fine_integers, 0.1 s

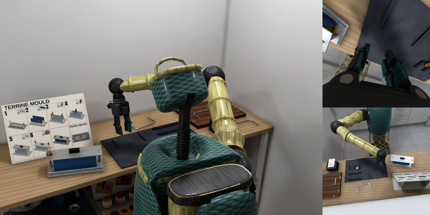R 739 -19 137, -21 -4 -98, 23 -97 -1, 42. Base. Camera -885 509 1073, 82 -38 -43, -41 -91 1
73905,-1924,13662,30834,3674,-3389,4186,0,0,0

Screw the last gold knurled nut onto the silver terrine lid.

74146,-5847,13583,30008,6401,-3706,4187,-7,0,-1
